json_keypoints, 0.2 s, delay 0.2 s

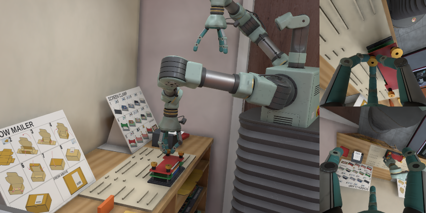R 382 1 512, 0 0 -100, 0 100 0, 142, tips 0 -82 147, 71 41 147, -71 41 147. L 452 230 87, 0 0 -100, -95 -31 0, 18, tips 0 17 146, 15 -8 146, -15 -8 145. Base. Camera -282 1517 577, 51 -84 -20, -85 -53 6
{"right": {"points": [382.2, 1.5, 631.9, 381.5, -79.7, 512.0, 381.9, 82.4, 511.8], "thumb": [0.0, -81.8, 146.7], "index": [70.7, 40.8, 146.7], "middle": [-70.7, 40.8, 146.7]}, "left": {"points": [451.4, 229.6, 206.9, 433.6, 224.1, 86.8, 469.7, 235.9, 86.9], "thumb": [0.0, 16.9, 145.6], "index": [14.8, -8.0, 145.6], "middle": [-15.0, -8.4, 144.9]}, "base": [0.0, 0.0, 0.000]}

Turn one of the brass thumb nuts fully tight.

{"right": {"points": [381.9, 1.4, 632.0, 381.3, -79.6, 512.0, 381.7, 82.5, 512.0]}, "left": {"points": [451.4, 230.3, 207.4, 440.1, 228.0, 87.4, 463.0, 233.0, 87.4], "thumb": [0.0, 1.6, 138.1], "index": [-5.3, 2.4, 134.0], "middle": [3.7, 2.9, 133.4]}, "base": [0.0, 0.1, 0.000]}
